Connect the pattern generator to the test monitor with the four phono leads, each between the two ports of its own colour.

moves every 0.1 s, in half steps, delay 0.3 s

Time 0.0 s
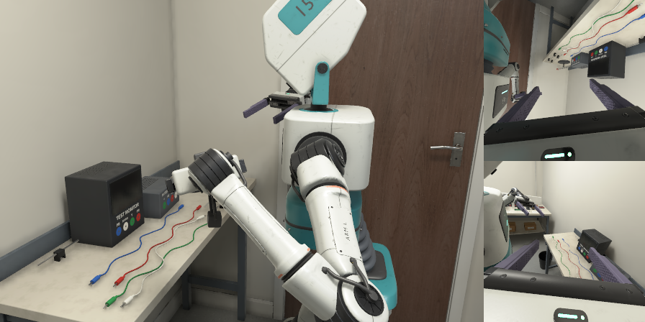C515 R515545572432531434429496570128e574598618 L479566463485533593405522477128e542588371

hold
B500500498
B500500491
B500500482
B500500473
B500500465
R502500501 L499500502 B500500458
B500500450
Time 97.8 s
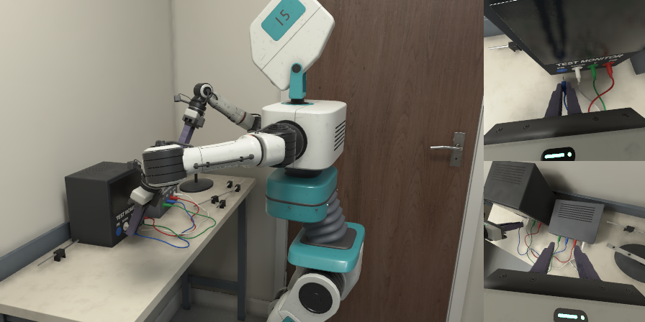C515 R440587604466589470503533595050e518567653 L414630524459590511526500597011e461553445

L485500505
L486498503501500503500
L485498505
L483496506500502504500
L480494507502502505500
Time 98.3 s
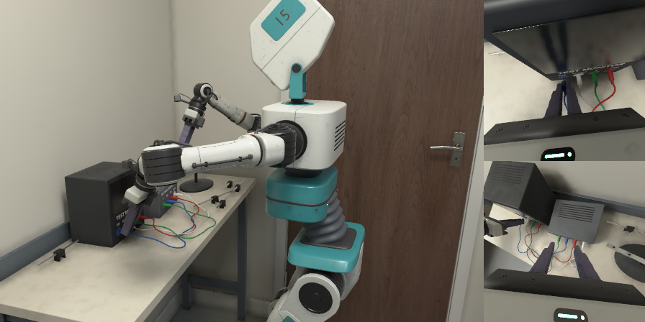C515 R440587604466589470503532595050e518567653 L410630525459590511526500597011e459553447

L479492509
L477492508503500508500
L475490509
L475490509
L472490510503502508500
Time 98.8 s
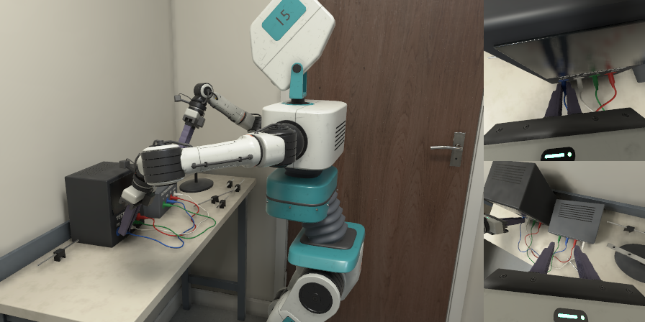C515 R440587604466589470503532595050e518567653 L408630525458590512527500596011e459553447

hold
L472490510
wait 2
L482494508503500508500
L490496504503500503500
L497498503502500501500
L502502501500500500500
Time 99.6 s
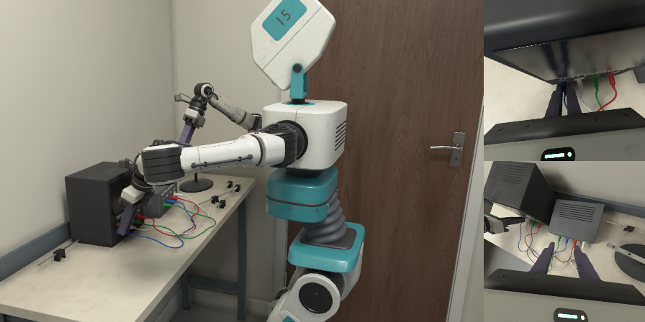C515 R440586604466589470503532595050e518567653 L407630525459590511527500596010e459553448

L504502502500500500500
L504502500
L504502500501500498500
hold
hold
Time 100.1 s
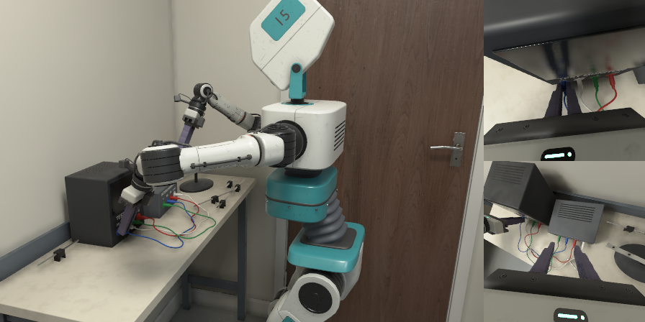C515 R440587604466589470503533595050e518567653 L407630525458590511526500597011e459553448

L504502500499500497526
hold
hold
hold
hold
hold
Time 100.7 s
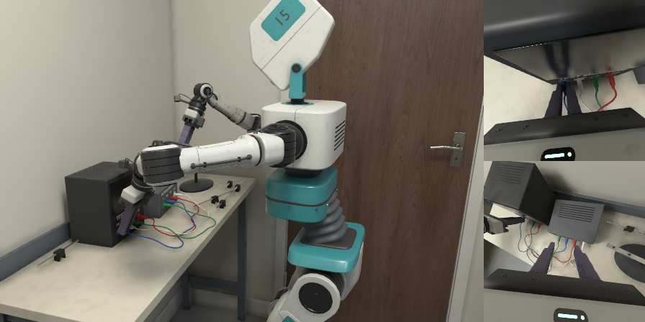C515 R440587604466589470503533595050e518567653 L407630525459590511526500597011e459553448

L504492500
L510478497
L524458499
L543440505e508476486
L560436511e505472493
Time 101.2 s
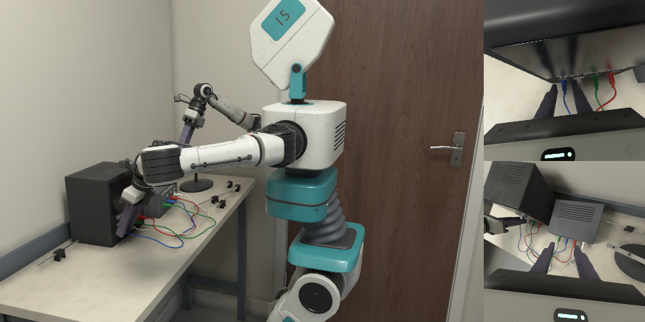C515 R440587604466589470503533595050e518567653 L408630525459591511526500597037e459553448

L572444520
L575456524
L572458525
L560464522
L541474517
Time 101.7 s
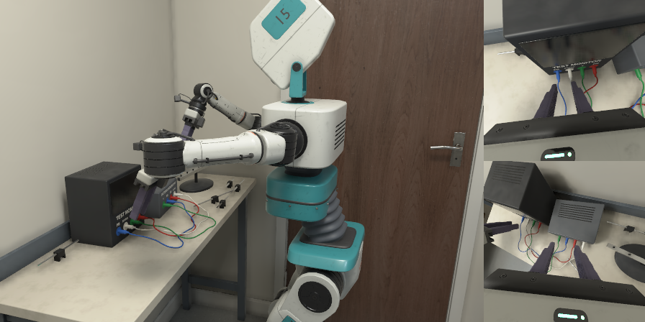C515 R440587604466589470503533595050e518567653 L419616527459590511526500597037e460548446

L527486509
L513494505
L506498502
hold
hold
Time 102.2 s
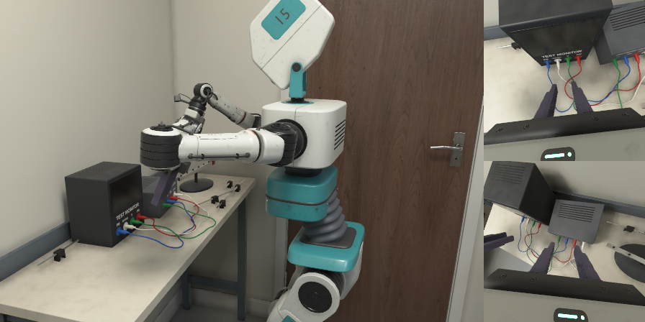C515 R440587604466589470503533595050e518567653 L435607532459591511526500597037e458544450

hold
R514500502
R532500500
R556500501
R575500502
R585500504
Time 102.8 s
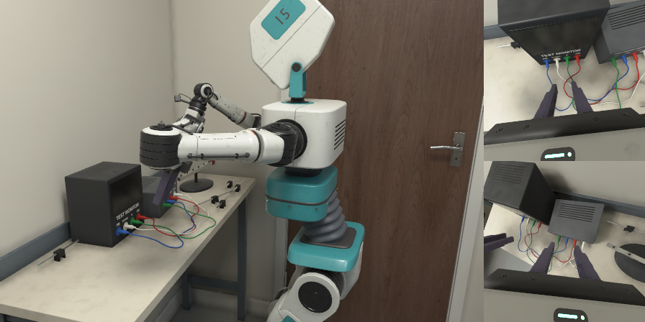C515 R441587604466589470503532595050e519567654 L436607533459591511526500597037e457544451

R585500502e557496540
R583500503e561486542
R576500503e551496529
R558502502e536502517
R537502500
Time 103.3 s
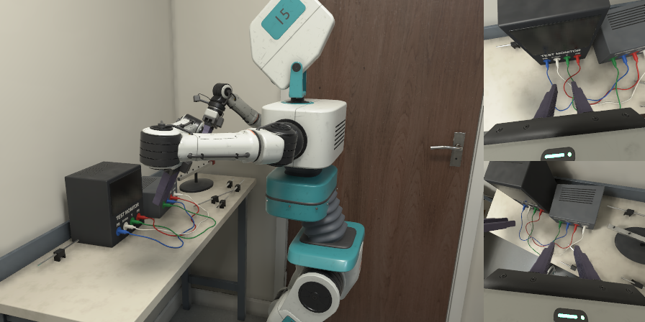C515 R460587605466589471503532595050e531570663 L436607533459591511526500597037e457544450

R517500500 L500500500
hold
R500500500
hold
hold
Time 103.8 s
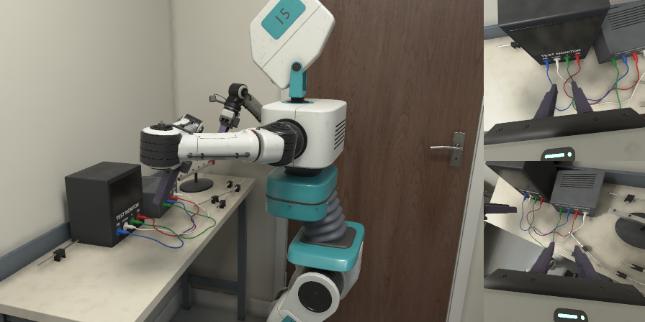C515 R474587606466589471503532595050e541569668 L436607533459591511526500597037e457544450

hold
hold
hold
hold
hold
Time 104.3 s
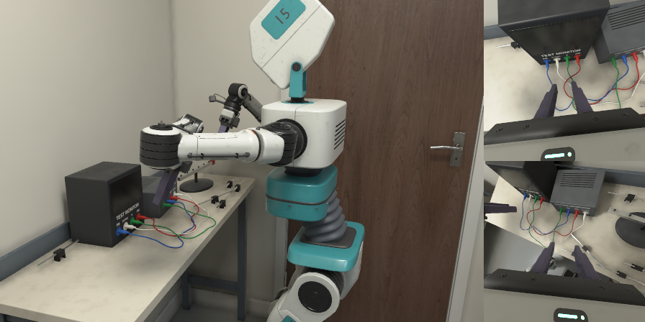C515 R474587606466589470503532595050e541569668 L436606533459591511526500597037e457544451

hold
hold
hold
hold
hold
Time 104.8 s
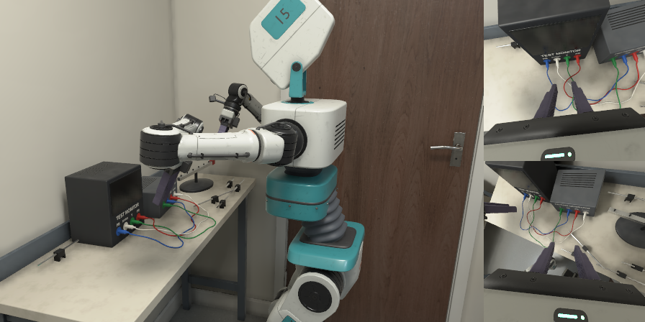C515 R474587606466589470503532595050e541569668 L436606533459591511526500597037e457544451

done
